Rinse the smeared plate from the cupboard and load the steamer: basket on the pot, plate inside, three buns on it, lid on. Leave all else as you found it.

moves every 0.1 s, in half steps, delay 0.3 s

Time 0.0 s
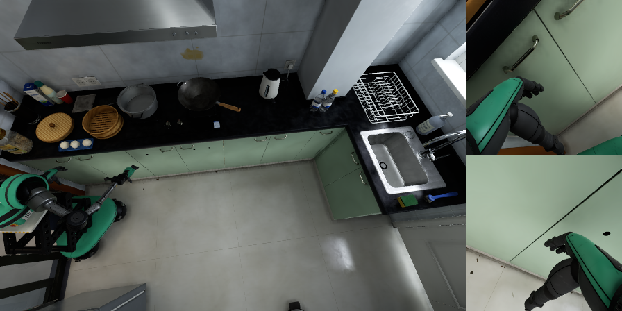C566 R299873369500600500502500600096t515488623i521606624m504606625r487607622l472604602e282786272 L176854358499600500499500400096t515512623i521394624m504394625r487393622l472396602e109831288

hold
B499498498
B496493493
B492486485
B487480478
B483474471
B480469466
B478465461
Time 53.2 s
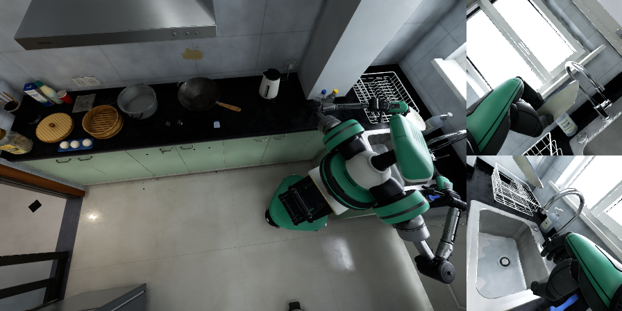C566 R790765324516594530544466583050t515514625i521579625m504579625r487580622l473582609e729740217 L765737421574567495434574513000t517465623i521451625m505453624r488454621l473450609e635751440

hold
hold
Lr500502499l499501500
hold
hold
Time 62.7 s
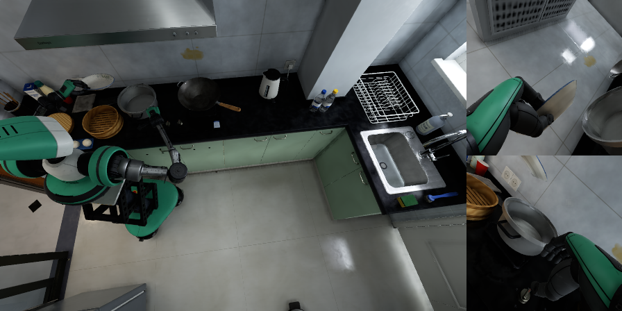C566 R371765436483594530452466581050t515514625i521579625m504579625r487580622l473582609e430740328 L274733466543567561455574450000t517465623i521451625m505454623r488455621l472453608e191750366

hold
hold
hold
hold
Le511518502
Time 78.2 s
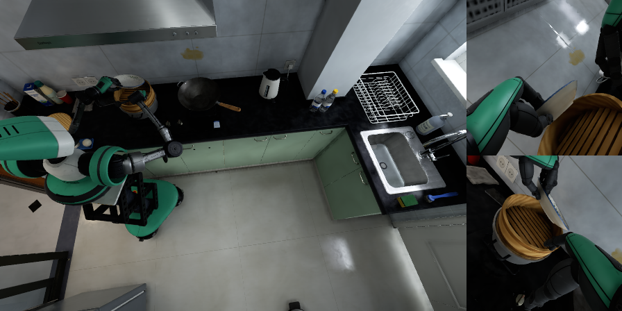C566 R360743444496600508458491590096t515489623i523605624m506606625r490539570l479538563e416747366 L323735472529576557453564439000t516464623i520450625m506453624r487454622l472452609e243766392

Rr500500499 L509552498503506500500
L504556499
L500550500m501507495
L499544498
L499536498
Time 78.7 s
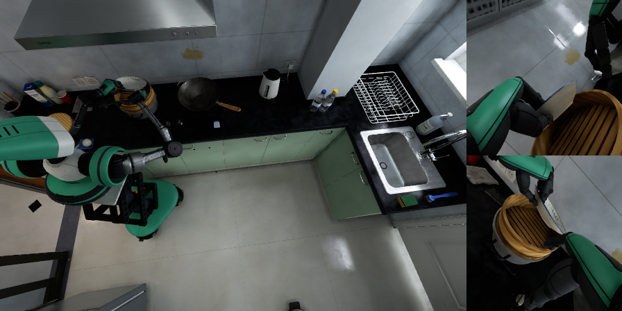C566 R360743444496600508458491590096t515488623i523604625m506606625r490540567l479539560e416747366 L325742472530576557451564441000t516464623i520450625m504453624r487454622l472452609e241769390

L499530498m498505498
L499518498
L500508497502500499500
Lm501508495
hold
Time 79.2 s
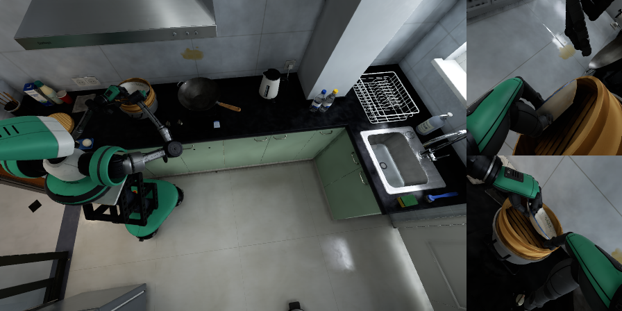C566 R360743444496600508458491590096t515488623i523604625m506606625r490540566l479539560e416747366 L325754472530576557451564441000t516464623i520450625m506453623r487454622l472452608e240773384

Ri500499500m500499500 Lt501463480i499520490
Rt500506501i500494500m500494500 L500496500500500500500t499481493i500510496m500504498r500501500l500501500
Rt500511501i500489500m500488500 L502492499t499500500i499500500m499500500r500499500l500499500
Rt499512501i501491500m500488500 L500496497498500501500t500501500i499499500m500499500
Rt499513500i501490500m500488500 L500502497492500503500t500501499i499499500m500498500r500498500l500498500
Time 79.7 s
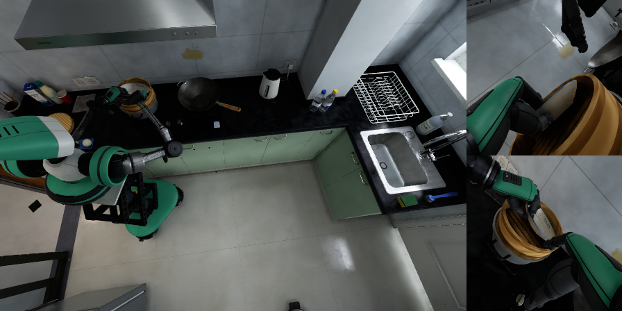C566 R360743444496600508458491590096t515488623i523603625m506606625r490540566l479539560e416747366 L325755472531576557451564441000t516464623i520450625m504453623r487454622l472452608e239774384

Rt500511500i500495500m500490500 L500508500485500506500t500500499i500498500m500497500r500497500l500497500
Rt500505500i500497500m500495500 L501512502479502508500t500501499i500492502m500496500r500496500l499496500
Ri500501500m500499500 L502516503476500511500t499505500i500485500m500487501r500490500l499486501
Rt500508500i500496500m500497500r500500499l500500499 L504520505472500513500t499512500i501481500m500484501r499478502l500481501
Rt500502500i500498500m500498500l501500500 L505520506470500513500t499517500i501481499m500482501r500477500l500483501
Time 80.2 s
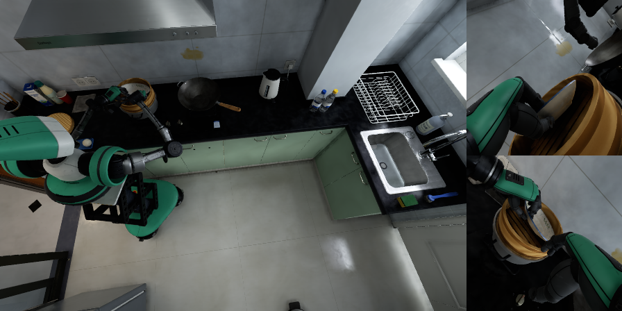C566 R359743444496600508458491590068t515506624i524588626m506589625r490540566l479539560e416747366 L325756472529580552449559437003t516469624i519451625m504451624r487452622l472450609e240772386

Rt500504500m500497500 L504520505470500513500t499518500i501484500m500485501l501485500
Rt500497500i500499500m501500500 L503522500471500511500t499514499m500488501r501491499l501489499e513470530
Rt500498500m501500500 L500522497471500511500l501493499e502462533
Rm500501500 L496520495474500512500t499502499r500497500e500466527
L497510492480500510500t499498500
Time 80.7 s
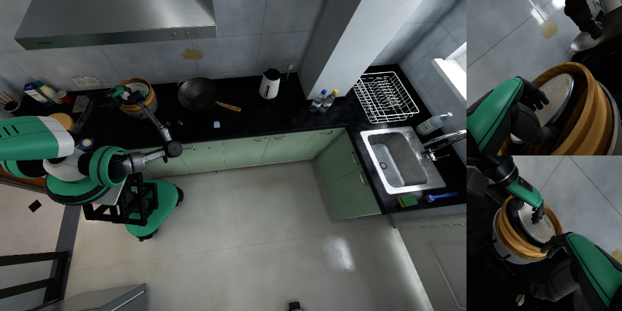C566 R360743444496600508458491590059t515511624i524586626m506585625r490540566l479539559e416747366 L325762472519594529444535425045t515489624i520427626m504430625r487427622l471427610e245766393

L497494490486500505500t500496501
L498474491t501492501
L497458490498500501500t501491501
L496444488t500491501
L486436485t500492500
